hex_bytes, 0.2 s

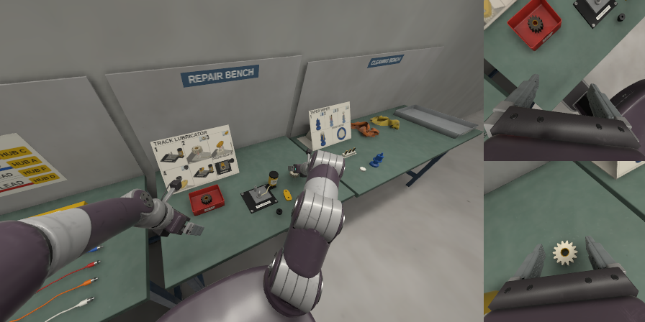R 325 670 680, -3 68 73, 100 0 4, 79. L -180 510 259, 24 92 31, 87 -6 -50, 94. Base. Camera 735, 0 67 74, 100 0 0

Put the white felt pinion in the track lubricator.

7827E68D9800800800293804801803800800800000800800800
